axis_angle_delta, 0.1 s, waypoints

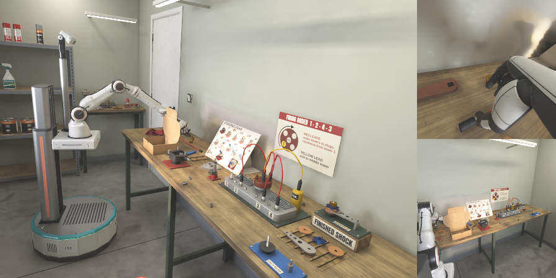R 888 155 38, 26 25 -93, 87 -49 11, 42, tips 19 23 174, 21 112 176, 9 62 105, -14 57 94, -30 55 84. Base. Camera 468 -2158 681, 26 93 -27, 96 -25 8

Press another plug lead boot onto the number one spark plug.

position: -0.9 3.5 -0.2; rotation: -0.98 -0.18 -0.03 0.2; gripper: 4.4; thumb: 0.0 -0.1 -0.1; index: 0.0 0.0 0.0; middle: 0.0 0.0 0.0; ring: 0.0 0.0 -0.1; little: 0.0 0.0 0.0
base: 0.0 0.0 0.0
